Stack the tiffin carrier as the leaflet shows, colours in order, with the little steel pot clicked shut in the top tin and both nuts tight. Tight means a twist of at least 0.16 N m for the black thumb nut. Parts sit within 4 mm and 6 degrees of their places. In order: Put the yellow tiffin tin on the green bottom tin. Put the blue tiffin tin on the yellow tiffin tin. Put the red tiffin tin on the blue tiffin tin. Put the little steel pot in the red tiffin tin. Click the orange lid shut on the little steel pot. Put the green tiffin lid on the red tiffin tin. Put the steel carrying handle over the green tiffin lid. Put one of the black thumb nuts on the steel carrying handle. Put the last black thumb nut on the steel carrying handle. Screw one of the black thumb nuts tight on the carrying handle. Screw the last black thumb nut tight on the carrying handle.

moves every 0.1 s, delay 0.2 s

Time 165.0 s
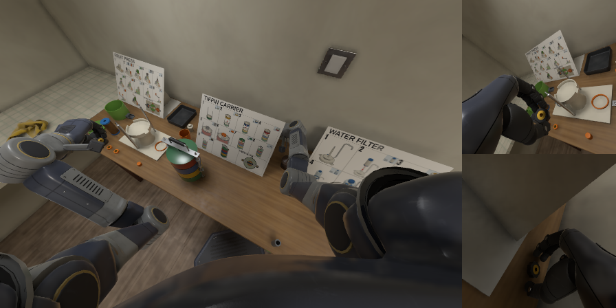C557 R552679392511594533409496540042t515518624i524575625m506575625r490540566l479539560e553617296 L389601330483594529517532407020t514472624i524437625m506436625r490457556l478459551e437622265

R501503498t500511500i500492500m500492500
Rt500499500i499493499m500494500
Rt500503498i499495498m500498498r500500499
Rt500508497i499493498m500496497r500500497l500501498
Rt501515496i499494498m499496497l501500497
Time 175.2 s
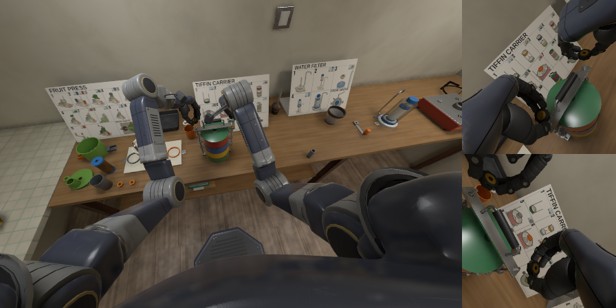C557 R500613373527594522449495586020t515529624i525565625m506563625r490543556l478542551e532617293 L461614366521597492463500407021t514472625i523437625m506436624r490457556l478459551e451608285

R499508499 L499508498
R500504499 L500504499
L500501499
hold
hold
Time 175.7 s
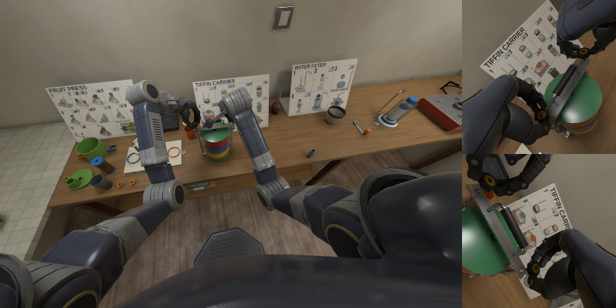C557 R499618372527594522449494586020t515529624i524565625m506563625r490543556l478542551e533619290 L460619366520598491463499407021t515472625i523436626m506436624r490457556l478459551e451610284

R501501499500499500500 L500501499
R501503499 L501503499501500499500
R501503499 L501504498
R501503499 L500503498
R500503499 L500502499
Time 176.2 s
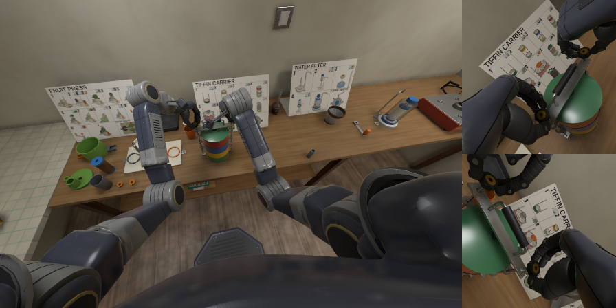C557 R500618372527594522448494585020t515529624i524565625m506563625r490543556l478542551e533619289 L460619366520598492463500407021t515472625i523436626m506436624r490457556l478459551e451610283

R500502499
hold
hold
hold
R500502499 L500502499
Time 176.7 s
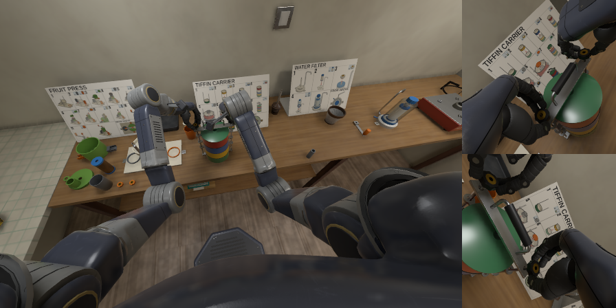C557 R500620372526594522448494585020t515529624i524565625m506563625r490543556l478542551e534620288 L460621366520598492463500407021t515472625i523436626m506436624r490457556l478459551e450611282

R500505499500501500500 L500504499499499500500
R500505499 L500505498
R500503499 L500503498500500500500
R500502498500501500500 L500501499500502500500
R500500498500503500500 L500500499500504500500
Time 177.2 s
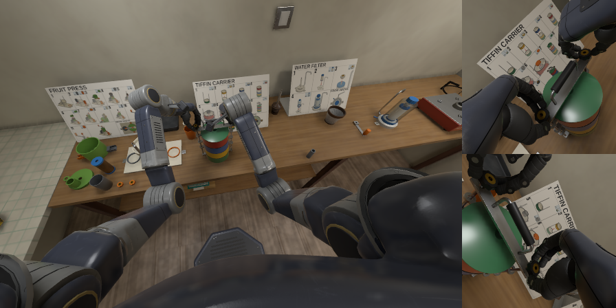C557 R500622372527594522449494586020t515529624i524565625m506563625r490543556l478542551e534620288 L460622365521597491464499407021t515472625i523436626m506436624r490457556l478459551e450611282

R500500499500505500500 L500500499500506500500
R500500499500506500500t501509498 L500500499500507500500
R500500499500506500500t501508498 L500500499500507500500
R500500499500506500500 L500500499500508500500t499491498m500502500
R500500499500507500500 L500500499500508500500t499490497i500507498m500503499
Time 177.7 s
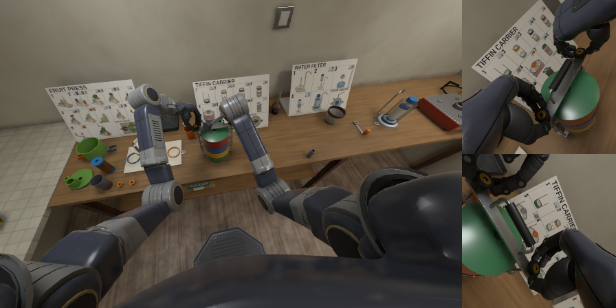C557 R500622372528594520456494590020t515529624i524565625m506563625r490543556l478542551e533620288 L460623366520597489455499411021t515472625i523436626m506436624r490457556l478459551e449610284

R500500499500506499500t502506499i499495499m500498500 L500500499500507500500t499492498i500505499m500502500
R500500499500504499500t501502500i500498500m500499500 L500500499500504500500t500497500i500502500m500501500
Rt500499500i500501500m500501500 Lt501501500i499499500m500499500
Rt500498500i500502500m500502500 Lt501502500i499498500m500498500
Rt500497500i500503500m500503500 Lt500504500i499497500m500497500
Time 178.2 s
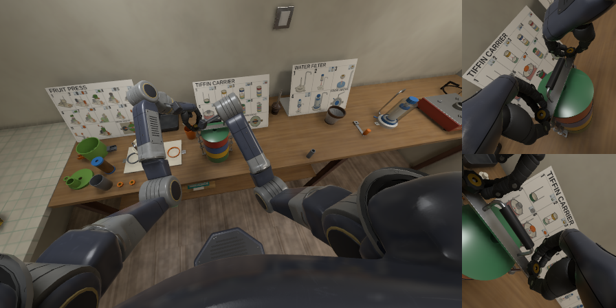C557 R499622372531594517465494594022t514528624i524565626m506564625r490543556l478542551e531619289 L460623366518597487445499417022t515472625i524435626m506435625r490457556l478459551e448608286

Rt500496500i500504500m500504500 Lt500504500i500496500m500496500
Ri500504500m500505500r500498504l501498502 Lt500504500i500495500m500495500r500502504l500501502
Rt501498500m500504500r500499503l500499503 Lm500497500l500502505
Rm500503500r500498506l500498506 Lr500502507l501502505
R501499499497495505500t501499500r500500504l500499504 L500499499501489500500r500500504l500500502
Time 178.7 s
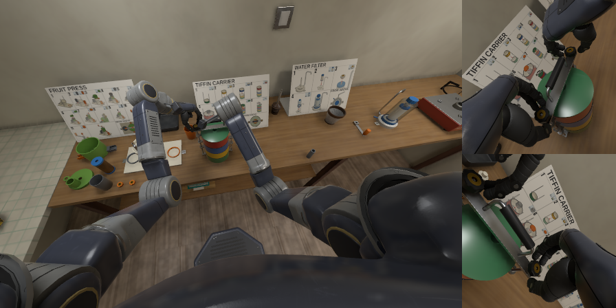C557 R500622372531594517465495594031t514524624i524570626m506568625r490543557l478541552e531619288 L460623365518597487445499417031t515477625i523430626m506430625r490458556l478459552e448608285

R501500501492487514500r500500504l500500502 L500500499501469500500r500500502l501501503
R503500501488483519500r500500502l501500502 L501500498500455500500r500500502
R504499501487481519500r500500502 L501499497500451500500
R504499502487480517500r500500502 L501499497501450500500r500500502l500500501
R503498503487481515500l500500501 L501499497501450500500r500500502l500499501
